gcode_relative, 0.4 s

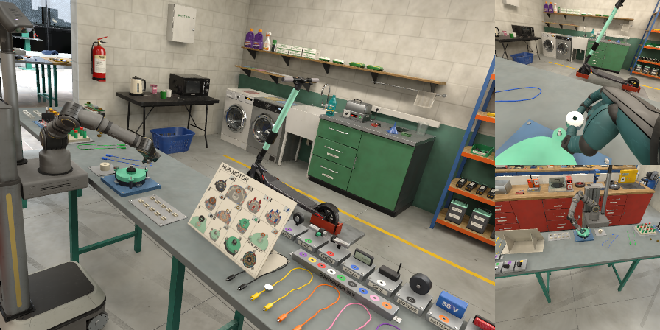R 423 -222 117, -1 62 -79, 100 2 0, 12, tips 14 22 91, 15 55 92, 6 37 53. Base. Camera -474 -1664 773, 71 62 -34, 69 -71 15

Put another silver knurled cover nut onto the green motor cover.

G91 G1 X1.2 Y23.2 Z-25.5 A0.7 B0.0 C0.0 S0.0
